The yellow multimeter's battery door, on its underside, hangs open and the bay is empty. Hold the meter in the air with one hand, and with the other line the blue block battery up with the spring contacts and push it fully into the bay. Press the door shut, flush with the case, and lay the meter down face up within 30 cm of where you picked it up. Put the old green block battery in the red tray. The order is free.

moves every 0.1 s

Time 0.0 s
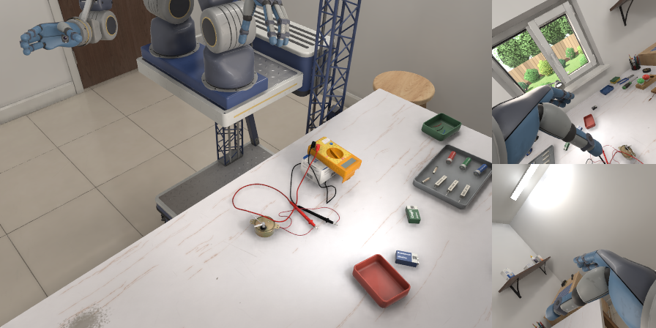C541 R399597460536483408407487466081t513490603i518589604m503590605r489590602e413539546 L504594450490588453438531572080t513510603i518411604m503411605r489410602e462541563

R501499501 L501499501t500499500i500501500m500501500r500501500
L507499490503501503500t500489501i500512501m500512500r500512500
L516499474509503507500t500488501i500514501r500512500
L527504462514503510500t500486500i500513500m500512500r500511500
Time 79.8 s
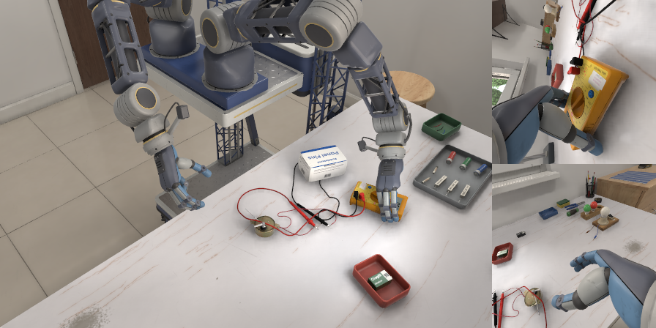C541 R474659412576565507478535409058t512504604i520575605m505575605r491534555e423576499 L586696433533591474548507587080t514510603i517413605m503412605r490412602e541587460

L499488503i500497499
L497476504t500501500i500498499m500499500
L496464505
L495458505
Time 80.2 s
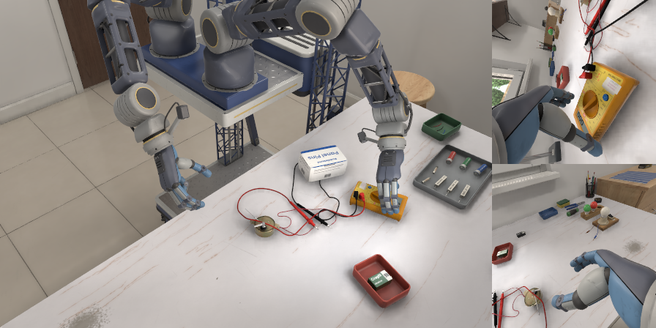C541 R474659412576565507478535409058t512504604i520575605m505575605r491534555e423576499 L585687434533591474548507588080t512511603i517411604m503410606r490410602e538580462

L495458505
L496462505
L496468504
L497474503
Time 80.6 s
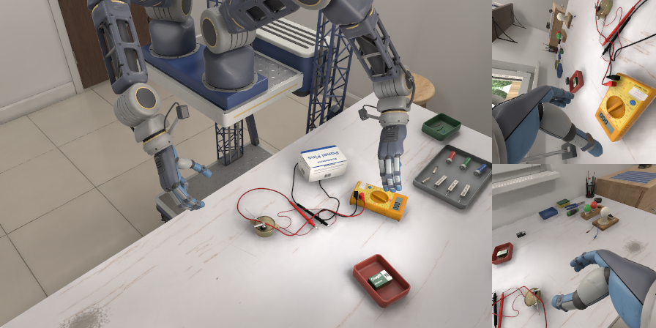C541 R474659412576565507478535409058t512504604i520575605m505575605r491534555e423576499 L583671435533591474548507587080t513511603i517411604m503410606r490410602e531567467

L498484502
L500492502
hold
hold
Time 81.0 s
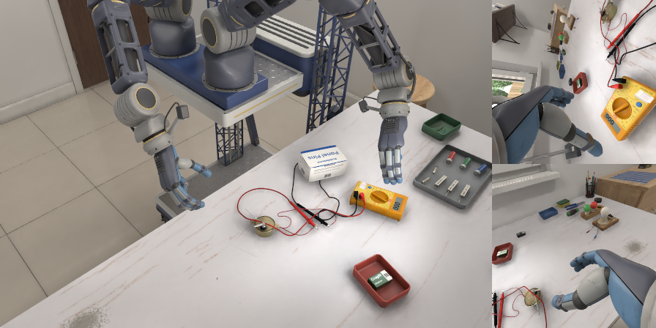C541 R474659412576565507478535409058t512504604i520575605m505575605r491534555e423576499 L583667436533591474548507587080t513511603i517411604m503410606r490410602e530564468

hold
hold
hold
hold
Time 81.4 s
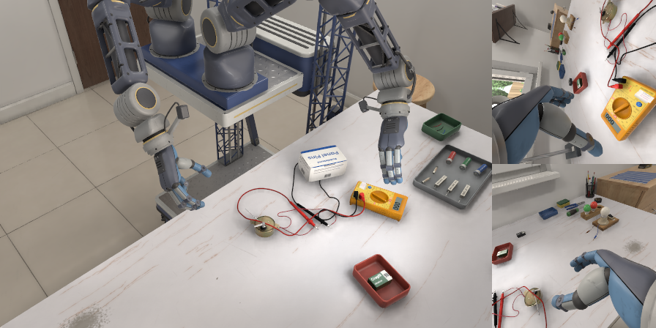C541 R474659412576565507478535409058t512504604i520575605m505575605r491534555e423576499 L583667436533591474548507587080t513511603i517411604m503410606r490410602e530564468

hold
hold
hold
hold
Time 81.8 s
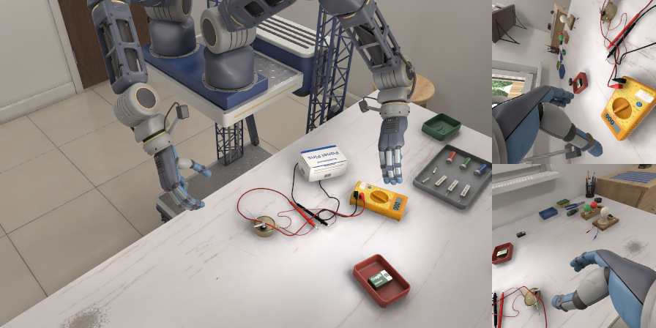C541 R474659412576565507478535409058t512504604i520575605m505575605r491534555e423576499 L583667436533591474548507587080t513511603i517411604m503410606r490410602e530564468

done
